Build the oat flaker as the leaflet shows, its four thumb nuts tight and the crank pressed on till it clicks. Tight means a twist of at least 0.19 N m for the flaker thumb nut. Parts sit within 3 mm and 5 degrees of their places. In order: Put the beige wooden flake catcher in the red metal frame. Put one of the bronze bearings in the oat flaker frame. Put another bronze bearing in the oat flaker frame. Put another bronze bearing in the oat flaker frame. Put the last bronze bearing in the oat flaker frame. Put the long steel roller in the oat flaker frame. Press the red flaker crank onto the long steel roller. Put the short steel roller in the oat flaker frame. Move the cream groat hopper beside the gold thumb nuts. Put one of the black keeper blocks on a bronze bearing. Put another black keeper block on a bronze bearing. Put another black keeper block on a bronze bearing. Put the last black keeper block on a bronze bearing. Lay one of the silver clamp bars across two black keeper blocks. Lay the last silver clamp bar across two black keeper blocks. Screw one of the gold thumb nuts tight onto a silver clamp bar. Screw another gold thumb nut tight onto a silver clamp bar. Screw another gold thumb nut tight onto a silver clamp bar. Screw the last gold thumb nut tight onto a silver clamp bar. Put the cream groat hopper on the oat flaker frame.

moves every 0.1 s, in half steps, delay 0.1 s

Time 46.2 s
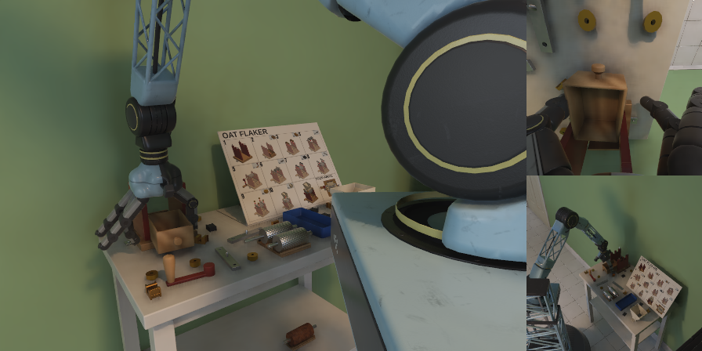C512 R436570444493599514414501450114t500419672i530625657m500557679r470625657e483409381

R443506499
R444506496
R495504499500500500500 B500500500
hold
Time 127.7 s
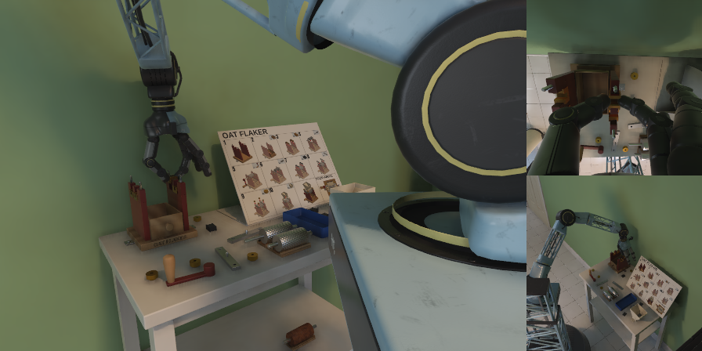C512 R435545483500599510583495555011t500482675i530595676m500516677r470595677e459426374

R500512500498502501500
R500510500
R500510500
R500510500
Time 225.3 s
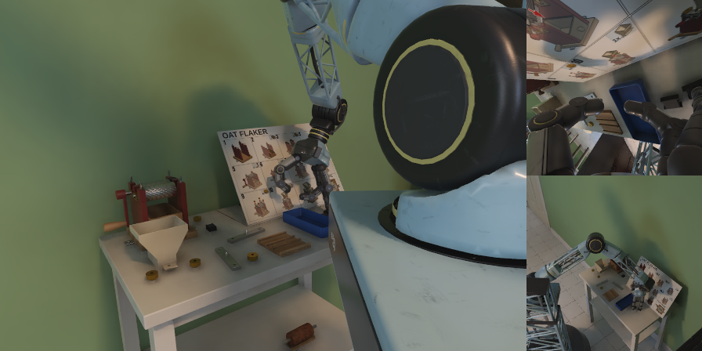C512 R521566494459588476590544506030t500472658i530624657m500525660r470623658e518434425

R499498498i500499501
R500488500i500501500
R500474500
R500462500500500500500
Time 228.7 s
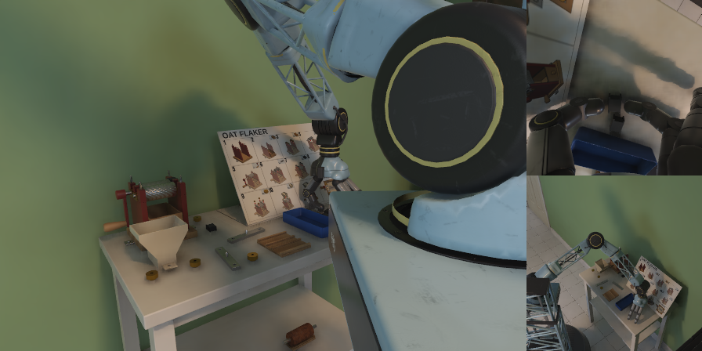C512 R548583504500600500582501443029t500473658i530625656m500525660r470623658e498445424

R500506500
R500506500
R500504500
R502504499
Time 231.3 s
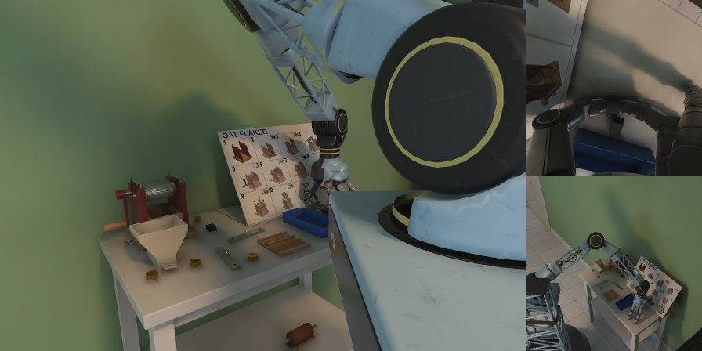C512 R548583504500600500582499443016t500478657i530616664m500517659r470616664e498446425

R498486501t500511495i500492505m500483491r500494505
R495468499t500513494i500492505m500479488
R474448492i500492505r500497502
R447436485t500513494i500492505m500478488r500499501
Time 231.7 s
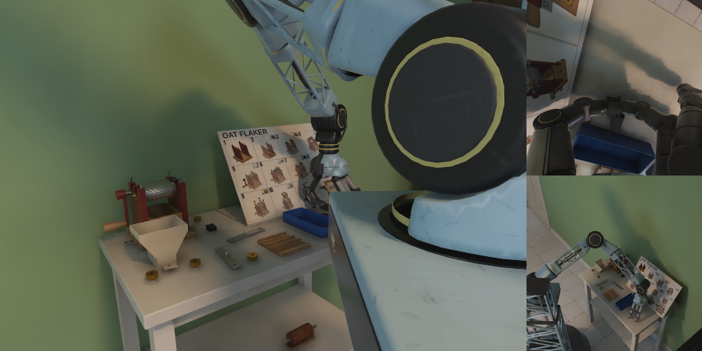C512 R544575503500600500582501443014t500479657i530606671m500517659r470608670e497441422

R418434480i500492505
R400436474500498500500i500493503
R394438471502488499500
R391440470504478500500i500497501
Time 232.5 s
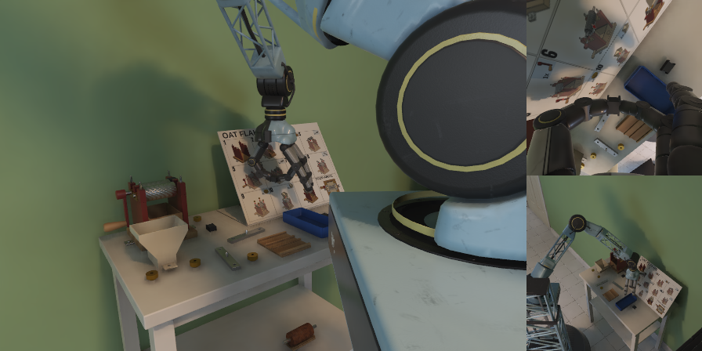C512 R501550492495600507596506473014t500479657i530595676m500516660r470607671e481418392

R388448469509448511500r500494504
R385450469507446512500
R386454470507446512500
R386458470507448512500r500501499
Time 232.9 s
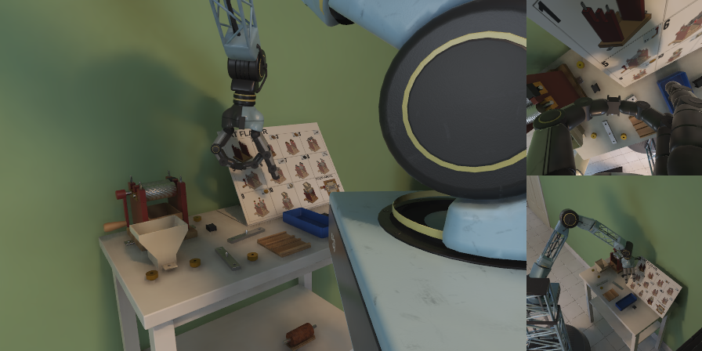C512 R473538484483598510597515519014t500479657i530594677m500516660r470601674e485407382

R385466469506450513500
R383476468503454512500
R389498471500460512500m500478487r500498501
R403524475500468512500
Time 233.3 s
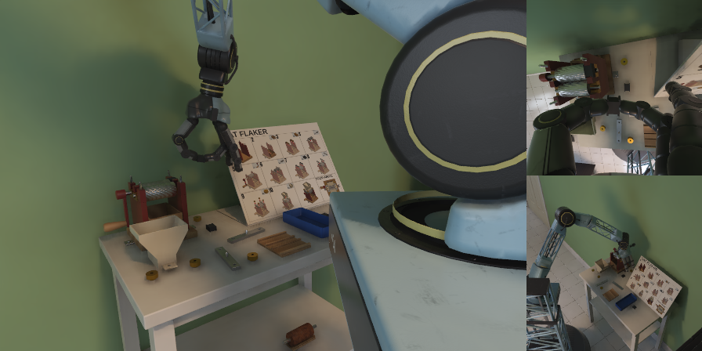C512 R450535478474596505586521547014t500479657i530594677m500516660r470602673e485405379

R440542485501478509500e482524520
R475546494500488504500e486522523
R495534499499496503500e497514518
R501516502e501506509
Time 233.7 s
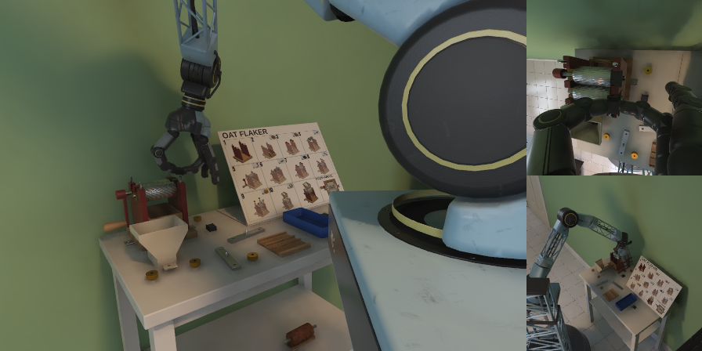C512 R442543476470595502579523557014t500479657i530594677m500516660r470600674e482409383

hold
hold
R500502500
hold
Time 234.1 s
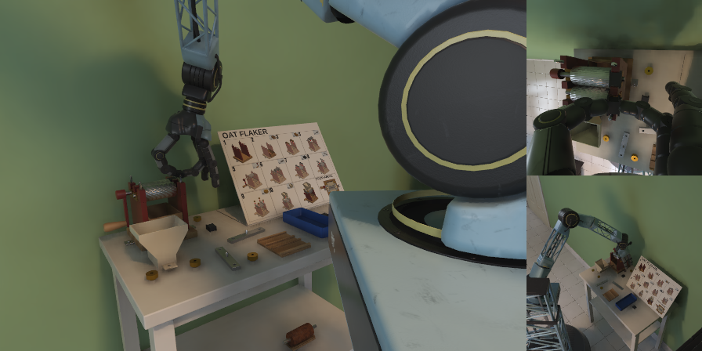C512 R442544476470595502579524556014t500479657i530594677m500516660r470600674e482410383

hold
hold
R502502499
R500506500500502496500
R500510500
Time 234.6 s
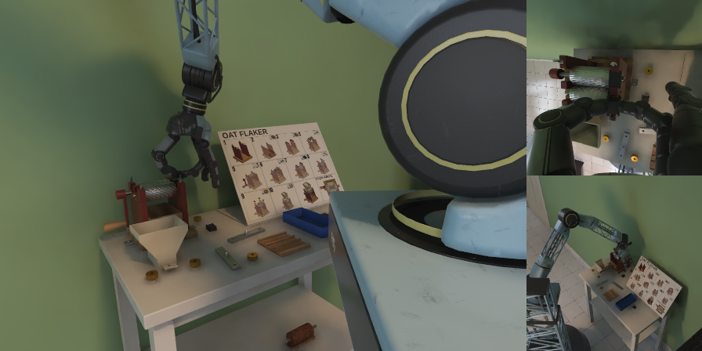C512 R442545476471596502580523556014t500479657i530594677m500516660r470600674e482410383

R497510499
R502508499
R501504497
R499500494
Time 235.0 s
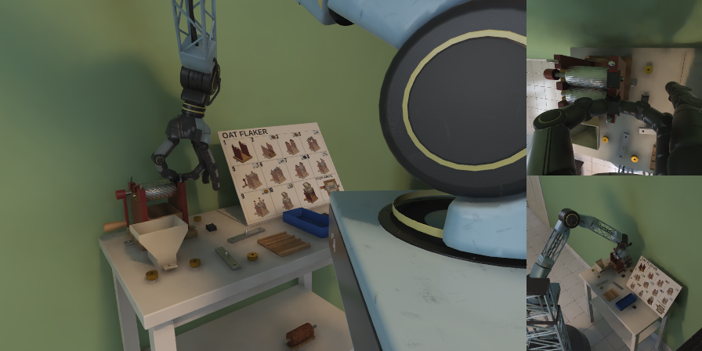C512 R442547476471596502580522556014t500479657i530594677m500516660r470600674e481411384

R498500492
R499502494497500495500
R499502498494498487500
R496504498491496482500
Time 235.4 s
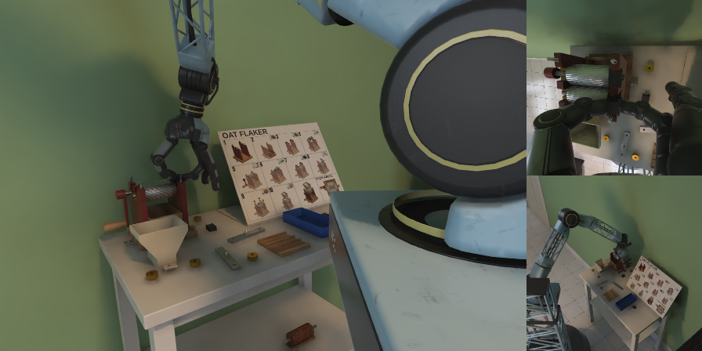C512 R441547475476597500581520556014t500479657i530594677m500516660r470600674e478412383

R496504498490496480500
R497504499489496481500
R497504499490496483500
R498504501493498488500
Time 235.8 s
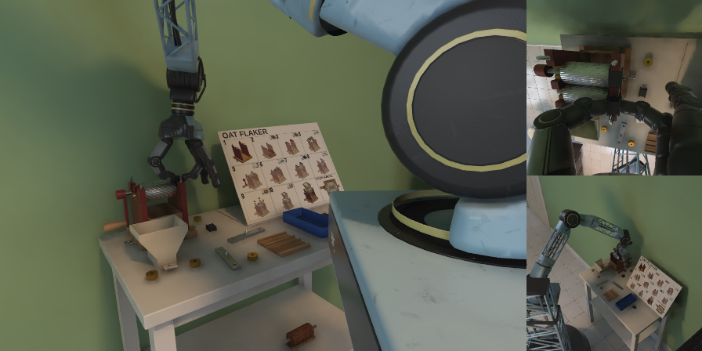C512 R441547475490599491581513557014t500479657i530594677m500517660r470600674e471419384

hold
R500502500501500497500
hold
hold
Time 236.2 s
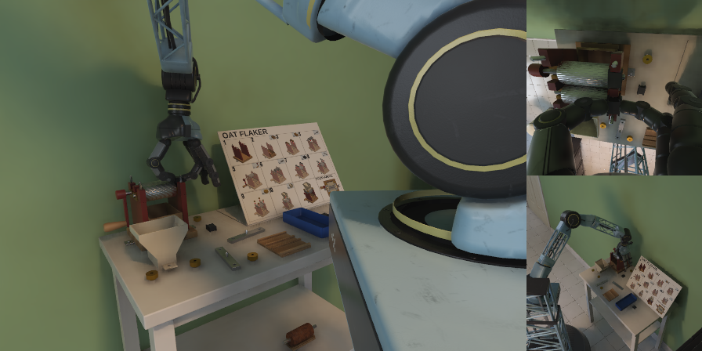C512 R441548475492599491581511557014t500479657i530594677m500517660r470600674e470421384

R500500500t500506497m500488494
Rt500500501m500499500
Rt500499500m500500501
Rt500499500m500500499
R500500500t500499500m500499499
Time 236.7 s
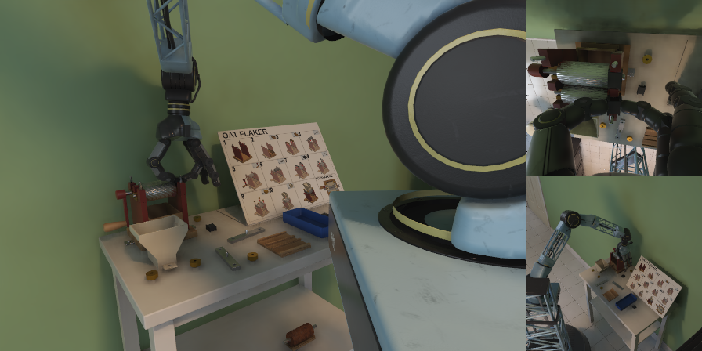C512 R441548475492599491581511557017t500478657i530594677m500519661r470600674e470421384

R500498500t500498500m500500499
R500492500t500495500m500503499
R500486500t500494500m500504499
R500476500t500496500
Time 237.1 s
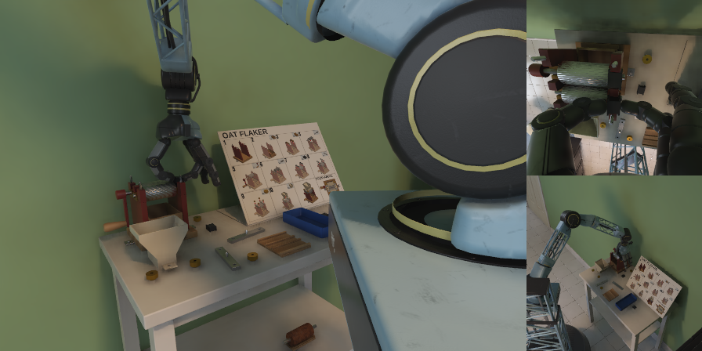C512 R441546475492599491581511557022t500475657i530594677m500520660r470600674e470420383

R500468500t500499500i500514493m500503500r500511493
R499472498t500502500i500517491r500515491
R499482498t500502501i500521487r500515490
R500492500i500515489r500513490
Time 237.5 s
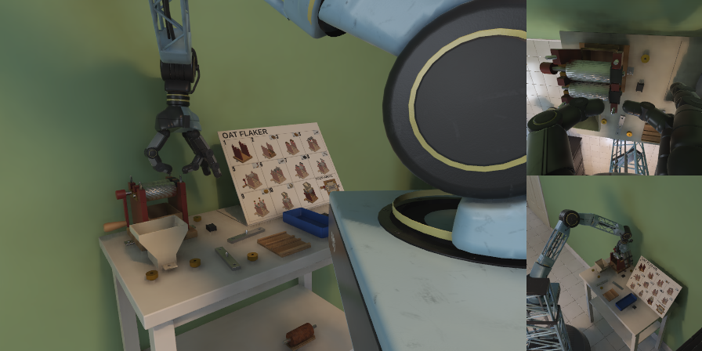C512 R441541475492599491582511557026t500474657i530610668m500524660r470613666e471418382

Ri500514490r500510492
Ri500509493r500508493
Ri500506495r500505496
hold
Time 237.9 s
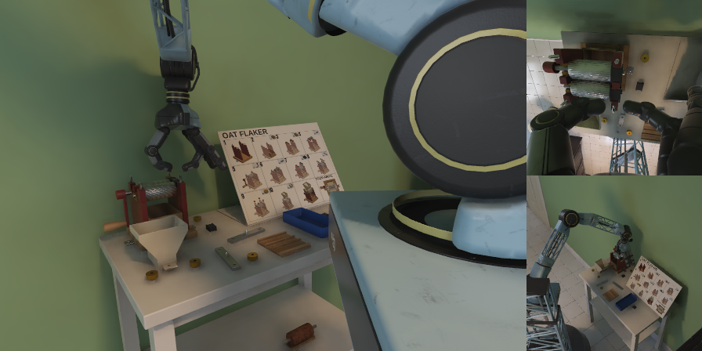C512 R441540475492599491582511557026t500474658i530623658m500524660r470623659e472418382

Rr500503497
R502498499t500498500m500501500r500502498
R519488496500504500500
R541480494500510500500r500503497
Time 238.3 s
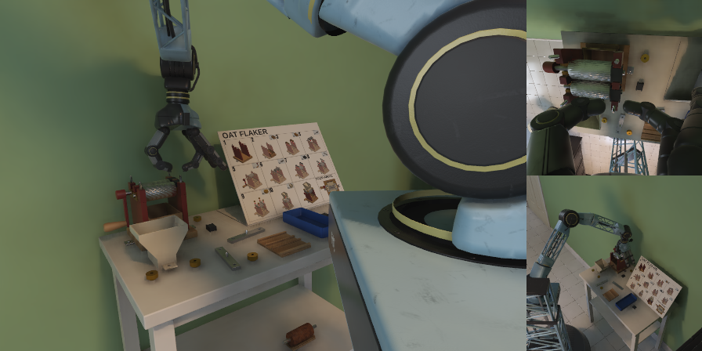C512 R442540475492599491582511557027t500474658i530624657m500524660r470623659e472417381

R571488490502518499500r500503497
R594504490501528497500
R607518491501536497500
R616526498502540496500
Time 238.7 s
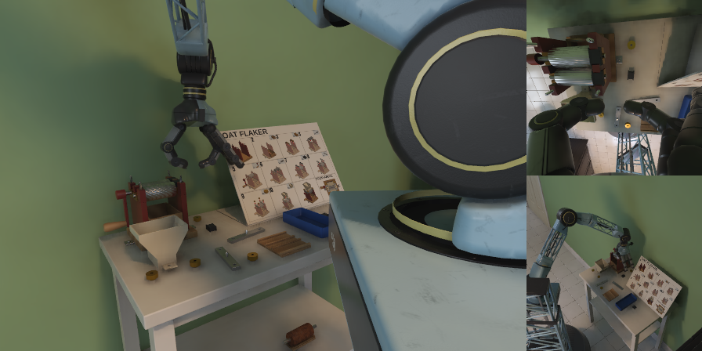C512 R458539473492599493590510542029t500473658i530624657m500525660r470622659e478410379

R617532500501544495500e510496505
R615534505501548495500
R611538510501550495500
R613540513501552495500
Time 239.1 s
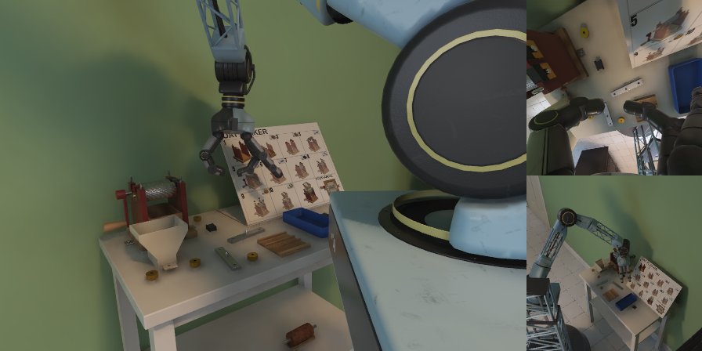C512 R484546474493600497599507509029t500473658i530624657m500525660r470622659e481410382

R611542517501552495500
R608546521501552495500
R607546526499552494500
R606548532499550494500
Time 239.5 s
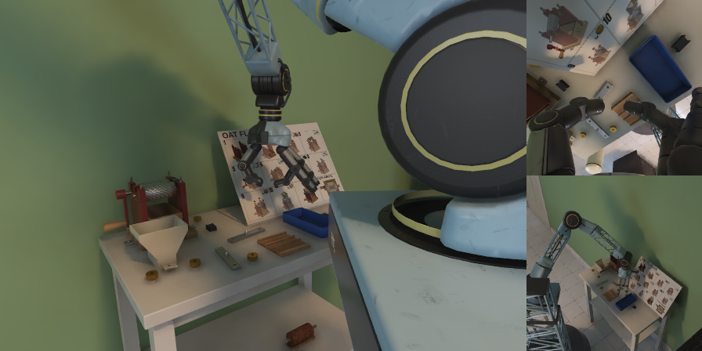C512 R511557479496600500593504464029t500473658i530624657m500525660r470622659e483417393

R603550538501546495500
R599550541500542496500
R591548546500536496500
R579548546501530497500e519562563
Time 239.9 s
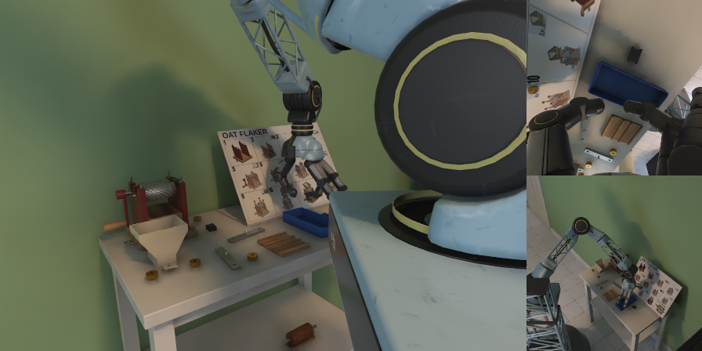C512 R533568488499600499577500436029t500473658i530624657m500525660r470622659e487429408

R558540538502520499500
R538528528502512499500
R519514516502506499500
R508506505
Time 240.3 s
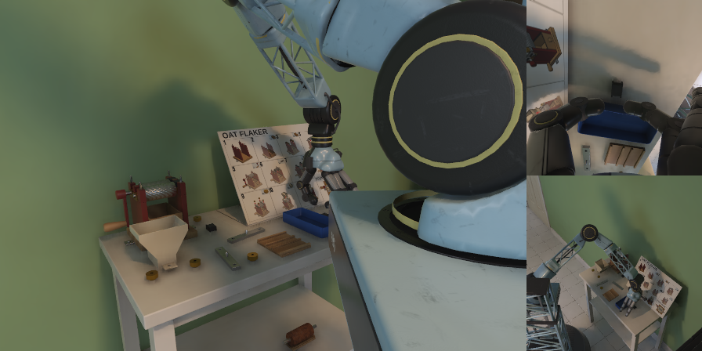C512 R542575494500600499569500428029t500473658i530624657m500525660r470622659e490438416

hold
R500500500
hold
hold
hold
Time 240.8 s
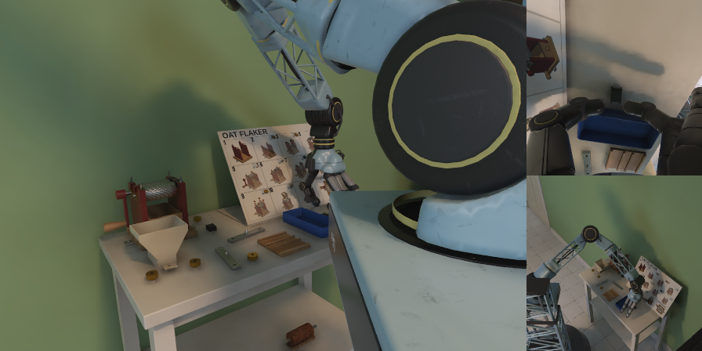C512 R543575494500600500569500428029t500473658i530624657m500525660r470622659e490438416

R502514499
R504530500
R504534500
R502528499
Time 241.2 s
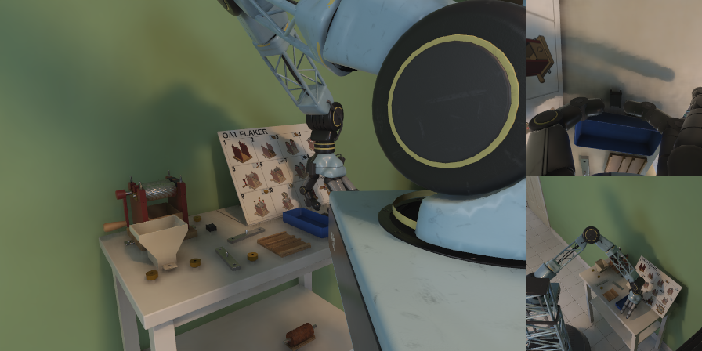C512 R543580494500600500569500428029t500473658i530624657m500525660r470622659e491441418

R502520499
R500514500t500502500m500498500r500503498
R500510500t500505500m500495500
hold
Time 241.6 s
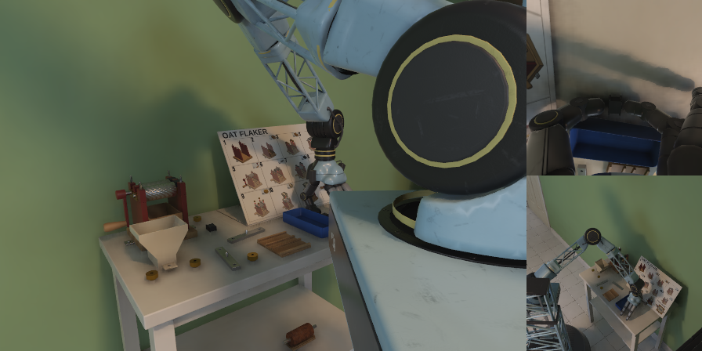C512 R543584494500600500569500428026t500474658i530624657m500523660r470623658e491443420

Rt500504500m500495500
Rt500503500m500495500
Rt500503500m500495500
Rt500499499i500500501m500498499r500499501
Rt500501498i500495504m500496497r500495505
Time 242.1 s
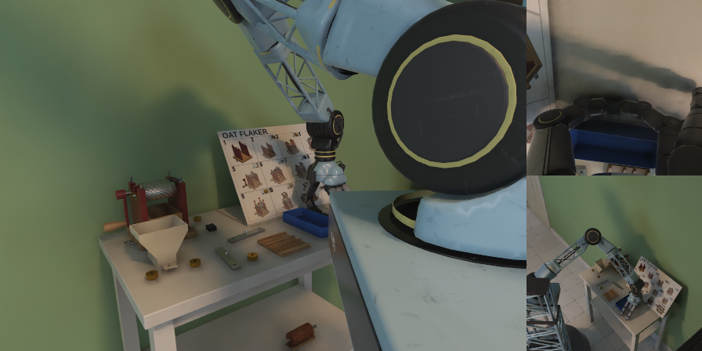C512 R543584494500600500569500428018t500478658i530625657m500519661r470624657e491443420

Rt500503497i500493506m500493495r500493506
Ri500490509m500493496r500493506
Rt500505498i500491507m500492497r500492506
Ri500492506m500493498r500492506
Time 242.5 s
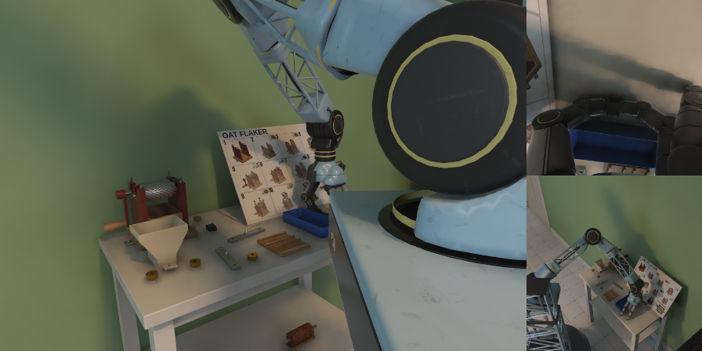C512 R543584494500600500569499428016t500478657i530618663m500517659r470618662e491443419

Ri500492506r500492506
R498500501t500506498m500490496r500492506
R498486501t500511495i500494504m500483491r500492505
R497468499502498503500t500513494i500494504m500479488r500492505
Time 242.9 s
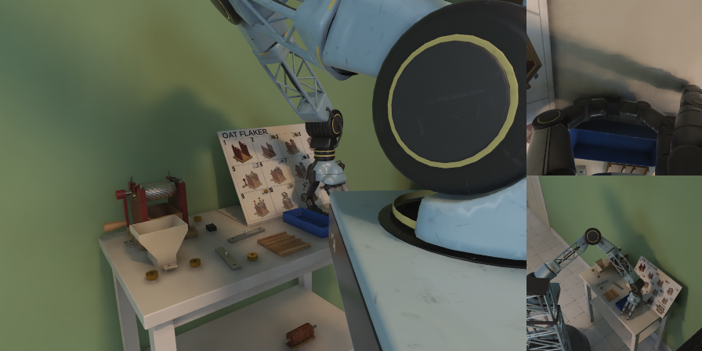C512 R543583494501600499569499428015t500478657i530614666m500517659r470614666e490442419

R493448492502488503500i500496503r500493504
R483436487499476503500t500514494i500494504m500479488r500492505
R462434476499462503500i500495503r500492505
R446438469500448504500i500499501r500493503
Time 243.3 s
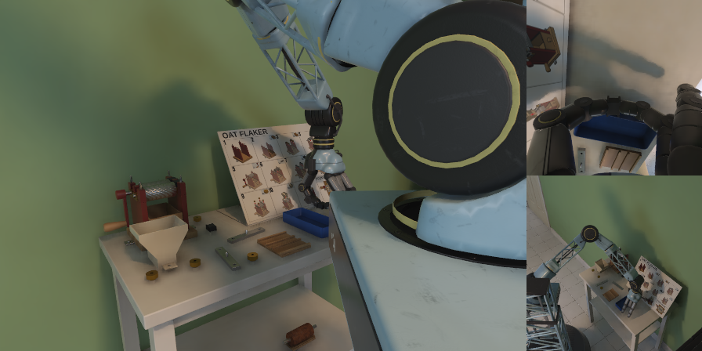C512 R539570491499600500581501441014t500479657i530606672m500517659r470602673e491431412

R440442466499442505500i500499500r500497501
R439448469496440505500i500498501m500478487r500498501
R439456472496440505500i500498501r500496501
R441460475498440504500i500497502e500464465
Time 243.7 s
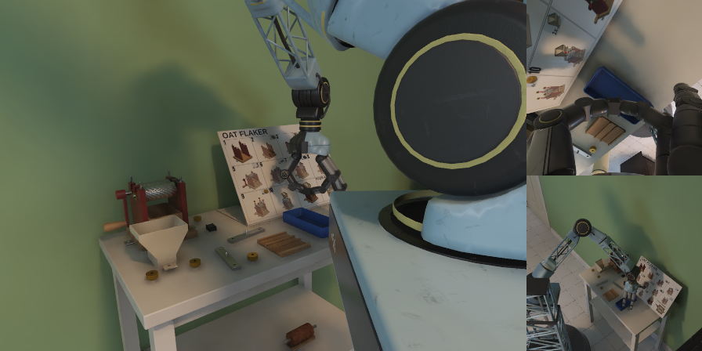C512 R525558484496600497598504483014t500480657i530604672m500517660r470598675e492418402

R443464479496438505500e499472468
R444466480495438503500e505474474
R446468481495440503500i500500499e506476475
R445470479495440503500
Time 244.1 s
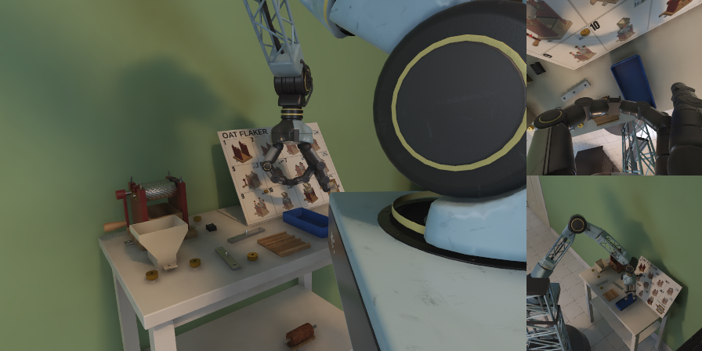C512 R513551480496600493595506530014t500480657i530602674m500517660r470594676e493412395

R445474482495440503500i500500499
R446474484494440501500i500495502
R447474485496440500500i500493503
R447476485496440500500
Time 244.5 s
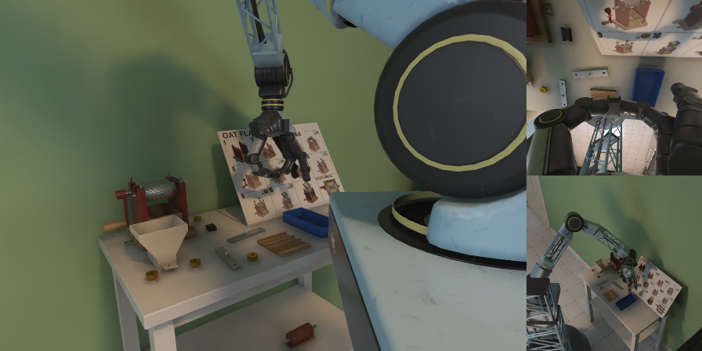C512 R502546477499599489576508565014t500480657i530599674m500517660r470594676e493409390

R447480485494440501500
R445480486494440501500
R446480488495440499500
R446480488496440498500
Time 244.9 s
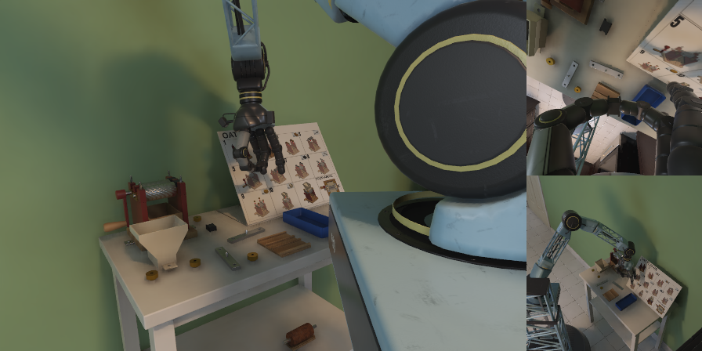C512 R491541473505599486538512592014t500480657i530595676m500517660r470594676e492407387

R445482486496440498500
R446482488496440498500
R446482488496440498500
R446484488496440498500
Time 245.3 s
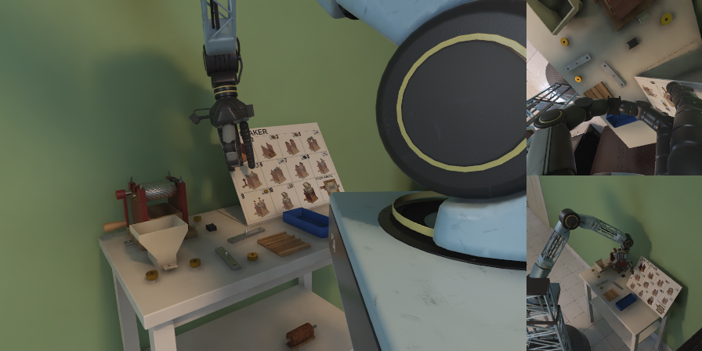C512 R477537471514598487488514598014t500480657i530595676m500517660r470594676e489406384

R444484489498440497500
R443486490498440497500
R443488490498440497500
R441488491500440496500
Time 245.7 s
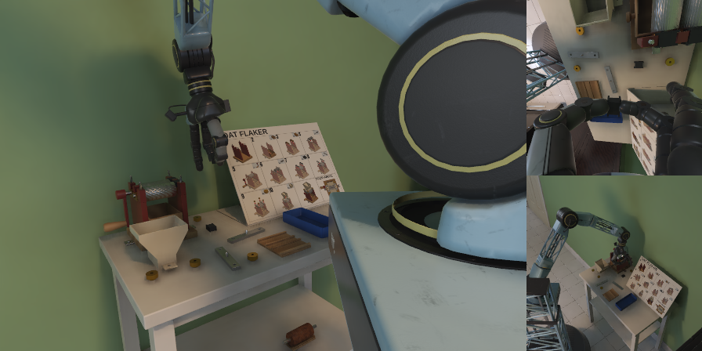C512 R465533469521598494445517582014t500480657i530595676m500517660r470594676e487406381

R441488491500440496500
R441488491500440496500
R439490492502440496500
R437492492502440496500
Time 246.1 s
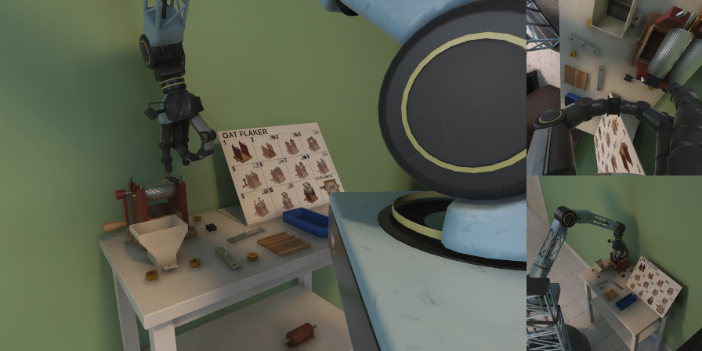C512 R452531467525597505415520548014t500480657i530595676m500517660r470594676e484405377

R436494494502440496500
R434498495502440496500
R431500495503440498500
R428502497503440498500
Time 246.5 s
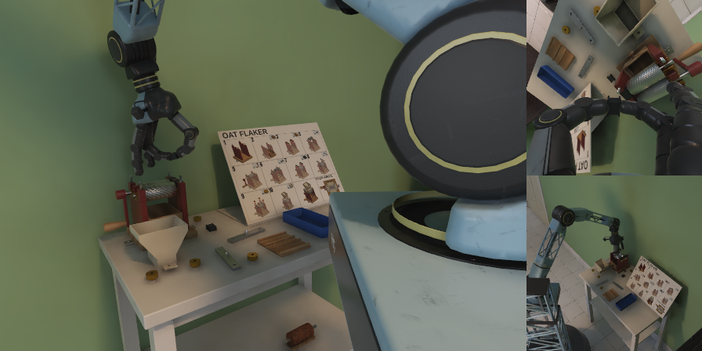C512 R439530467523596515403522511014t500480657i530595676m500517660r470594676e482405375

R425508499503438498500
R421518501504438500500
R422532503504442500500
R429544503504448500500
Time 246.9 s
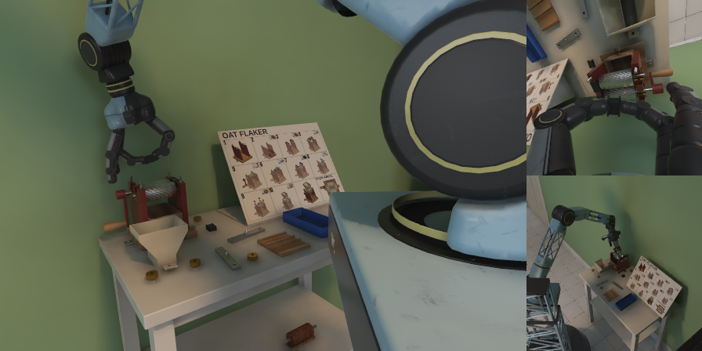C512 R420534467514595528411524462014t500480657i530595676m500517660r470594676e478408376

R453552503505460501500
R479546501504476502500
R497530499501488502500
R501514502
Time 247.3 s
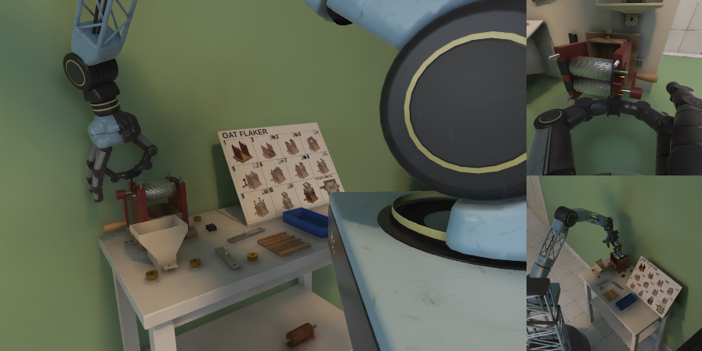C512 R413544468508594532421525444014t500480657i530595676m500517660r470594676e475412379

R501504502501498502500
hold
R500500500
hold
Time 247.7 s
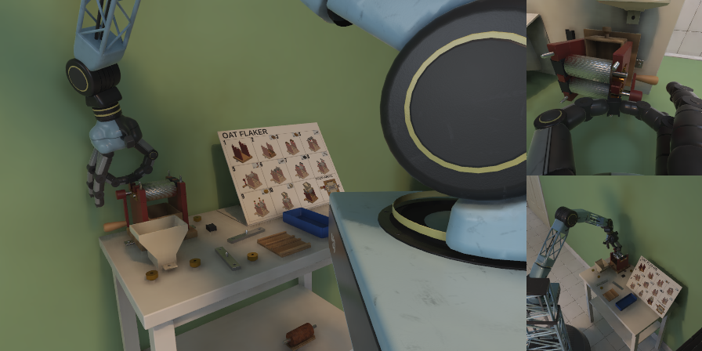C512 R413544468507594532421525443014t500480657i530595676m500517660r470594676e476412379

hold
R500502500499500503500
R498506501498500504500
R498508504498500504500
R497510502
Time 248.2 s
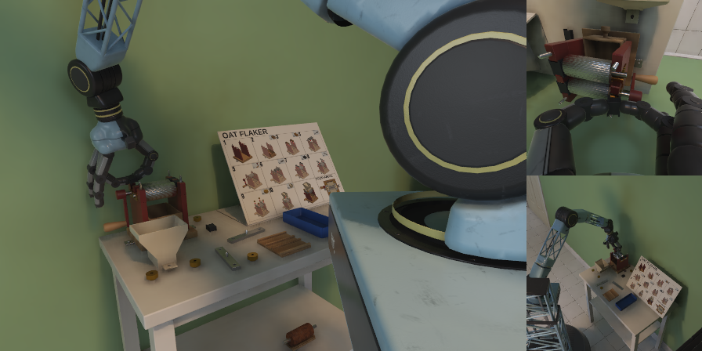C512 R413545468505595531421523443014t500480657i530595676m500517660r470594676e476413380

R498510501
R502506499
R504502500
R506500499
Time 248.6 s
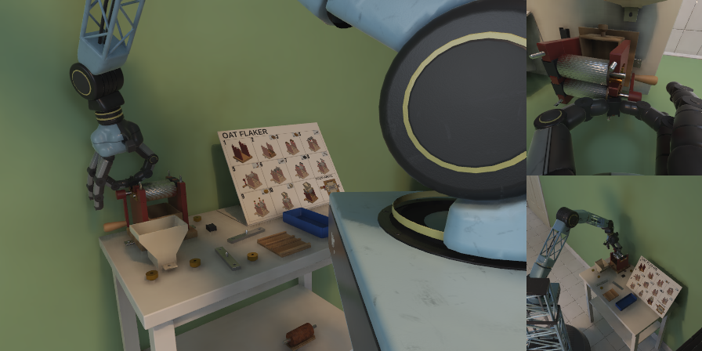C512 R413547468505595531421523443014t500480657i530595676m500517660r470594676e476413380

R508500498498502501500
R507502500490502499500
R505504501482504497500
R502504503477504497500
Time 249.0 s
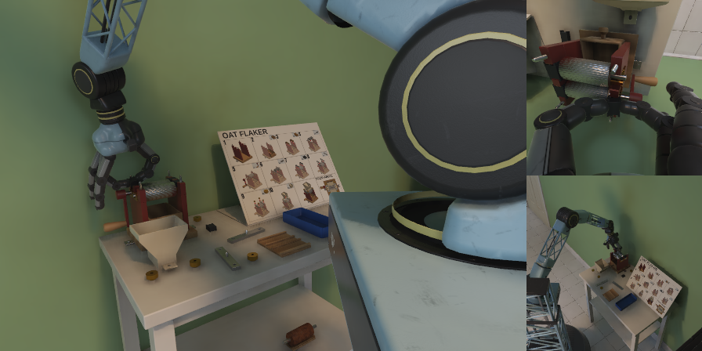C512 R414547468506597525420519443014t500480657i530595676m500517660r470594676e478414384

R502504503479504496500
R502502503482504497500
R501502502482502497500
R501502502
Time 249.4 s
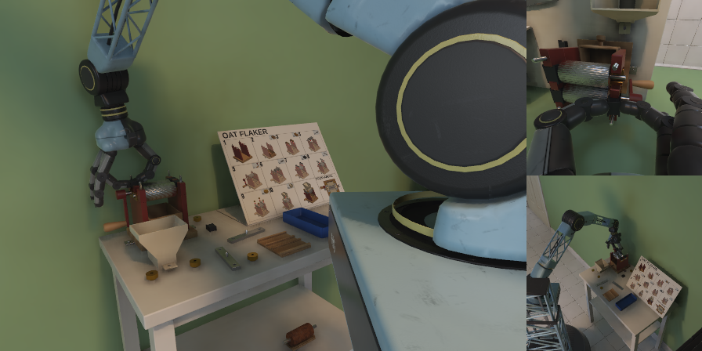C512 R414548468509599510419513443014t500480657i530595676m500517660r470594676e479419392

R498502501497500502500
hold
R500500500498500501500
hold
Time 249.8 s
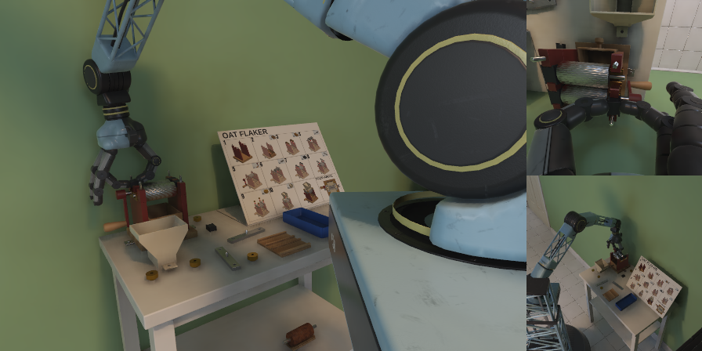C512 R414548468508599508419511443014t500480657i530595676m500517660r470594676e480420393

hold
Rt500509496m500483491
Rt500502499m500494498
Rt500499500m500499500
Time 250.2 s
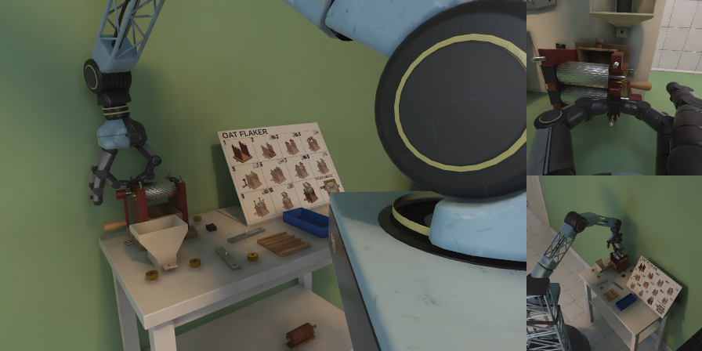C512 R414548468508599508419511443015t500479657i530595676m500518660r470594676e480420393

Rm500500499
Rt500499500m500500499
R501498502t500499500m500500499
R500492500t500496500i500504498m500503499r500504498
